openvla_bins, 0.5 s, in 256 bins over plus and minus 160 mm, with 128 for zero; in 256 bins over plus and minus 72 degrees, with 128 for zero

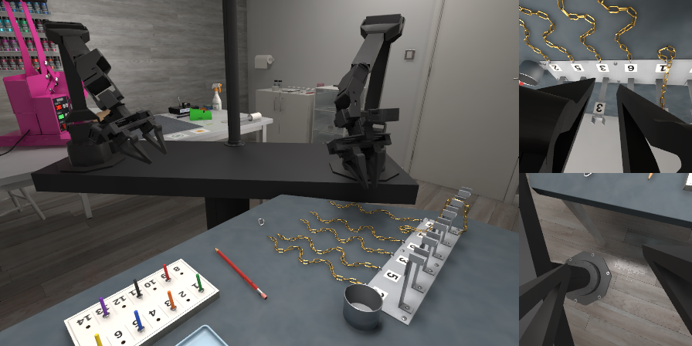R -253 -43 697, 57 80 20, -23 39 -89, 66. L 244 21 634, 20 96 -20, 93 -12 35, 21. Camera 1180, 0 -93 -37

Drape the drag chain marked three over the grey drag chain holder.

128 128 128 128 128 128 255 53 150 174 126 132 127 80
